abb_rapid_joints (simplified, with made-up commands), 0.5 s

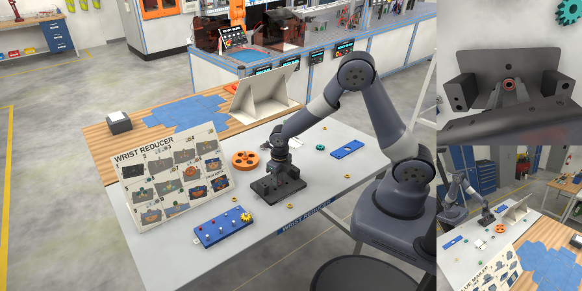R joints -15 41 95 0 44 21, 472 111 30, 0 0 -100, -9 -100 0, 26. Torso joints 526. Base. Camera 53 927 834, 55 -62 -56, -78 -63 -8
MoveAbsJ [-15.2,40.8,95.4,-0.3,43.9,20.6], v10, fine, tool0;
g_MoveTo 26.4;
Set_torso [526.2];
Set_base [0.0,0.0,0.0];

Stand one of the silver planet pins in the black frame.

MoveAbsJ [-15.3,40.2,95.3,-0.3,44.6,20.7], v10, fine, tool0;
g_MoveTo 41.4;
